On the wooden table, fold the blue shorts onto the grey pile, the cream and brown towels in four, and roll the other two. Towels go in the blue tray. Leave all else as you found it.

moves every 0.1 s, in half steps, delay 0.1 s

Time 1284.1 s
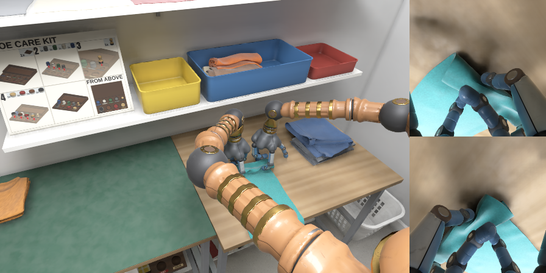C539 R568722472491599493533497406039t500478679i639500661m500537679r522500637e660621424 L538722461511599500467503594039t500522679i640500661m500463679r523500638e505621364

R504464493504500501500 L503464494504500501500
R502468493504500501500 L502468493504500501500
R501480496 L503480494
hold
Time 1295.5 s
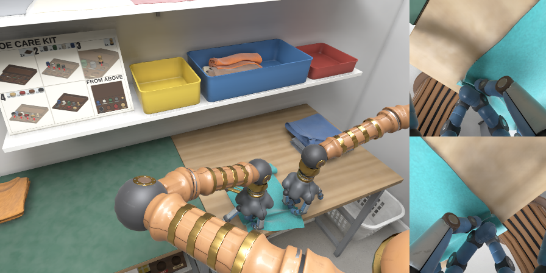C539 R590724411494600501533502406001t500496675i639500661m500516678r522500637e690613426 L548724395505600504467498594003t500505676i640500661m500483678r523500638e472612330

R494472523507500502500e497478503 L494472523507500502500
R493470524507500502500e499484501 L494472525508500503500
R494470525508500503500e501480501 L494470525508500503500
R494470525508500503500 L494468525508500503500
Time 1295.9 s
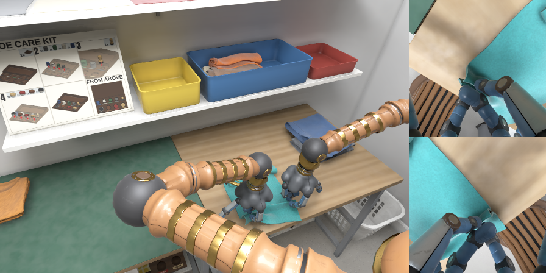C539 R589717416493600505533507406000t500497674i639500661m500516678r522500637e690608427 L547718400503600509467493594003t500505676i640500661m500483678r523500638e472609331

R494470525506500503500 L494470523506500503500
R494468525506500503500 L494470523506500503500e503480506
R495470524508500503500 L494470525508500503500e503478509
R494472523508500503500 L494470525508500503500
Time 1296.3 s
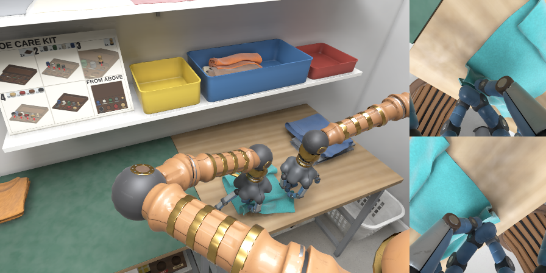C539 R587711422490599510533513406000t500498674i639500661m500517678r522500637e690603427 L545711406501599514467487594003t500505676i640500661m500483678r523500638e472604331

R494472523507500502500 L495470524507500502500
R493466527508500503500 L494466525508500503500
R494472525508500503500 L494472523508500503500
R494472525508500503500 L494474523508500503500
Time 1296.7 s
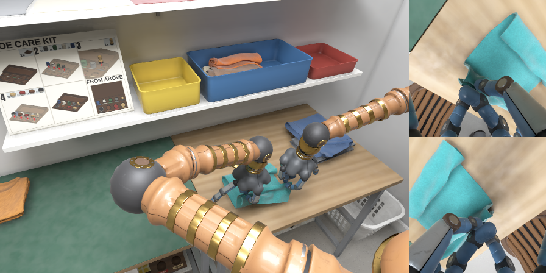C539 R585704428489598516533519408000t500498673i639500661m500517678r522500637e691600427 L543704413499598520468481593003t500505676i640500661m500483678r523500638e472600332

R494472525508500503500 L494474525508500503500
R494474525508500503500e497482500 L494472525510500504500
R494476525510500504500 L494472525510500504500
R494474523510500504500 L494474525508500503500
